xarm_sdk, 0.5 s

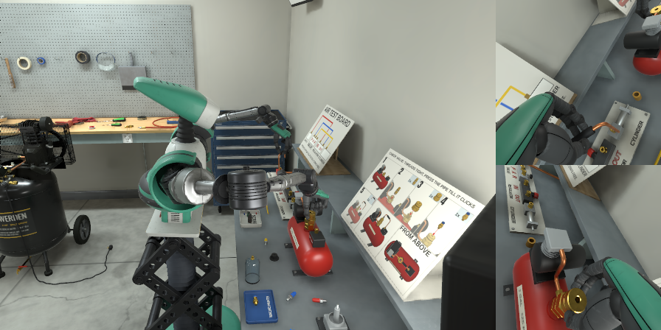R 486 -90 206, 0 0 -100, 68 73 0, 29, tips 16 24 124, 24 68 125, 7 68 125, -10 40 63, -21 39 58. L 443 351 302, 1 0 -100, -87 50 -1, 8, tips 16 -35 124, 24 -58 125, 6 -58 125, -10 -43 56, -22 -42 51. Base. Camera 184 -1119 818, 6 93 -37, 100 -6 0
right.set_servo_cartesian([486.2, -89.8, 205.5, -179.9, -0.2, 137.0])
right.set_gripper_position(258)
right.move_thumb(15.9, 23.8, 124.0)
right.move_index(23.8, 68.1, 125.3)
right.move_middle(6.5, 67.8, 124.7)
right.move_ring(-9.9, 40.2, 63.2)
right.move_little(-21.3, 38.9, 57.6)
left.set_servo_cartesian([442.5, 350.7, 302.1, -179.7, 0.4, -120.1])
left.set_gripper_position(72)
left.move_thumb(15.6, -34.6, 123.7)
left.move_index(23.8, -57.7, 125.5)
left.move_middle(6.1, -57.9, 125.1)
left.move_ring(-10.1, -43.1, 55.8)
left.move_little(-22.2, -42.2, 50.6)
base.move(0.0, 0.0, 0.0)

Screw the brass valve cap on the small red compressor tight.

right.set_servo_cartesian([485.6, -90.3, 205.1, -179.3, 0.0, 102.8])
right.set_gripper_position(125)
right.move_thumb(16.9, 44.7, 118.1)
right.move_index(22.7, 57.2, 122.4)
right.move_middle(5.4, 57.9, 121.8)
right.move_ring(-9.8, 40.2, 58.6)
right.move_little(-20.7, 39.7, 53.3)
left.set_servo_cartesian([442.6, 350.9, 302.2, -179.7, 0.4, -120.1])
left.set_gripper_position(0)
left.move_thumb(17.4, -47.5, 119.6)
left.move_index(22.6, -51.1, 122.9)
left.move_middle(5.3, -52.3, 123.1)
left.move_ring(-10.2, -43.2, 55.7)
left.move_little(-21.8, -42.3, 50.7)
base.move(-0.1, 0.0, 0.0)
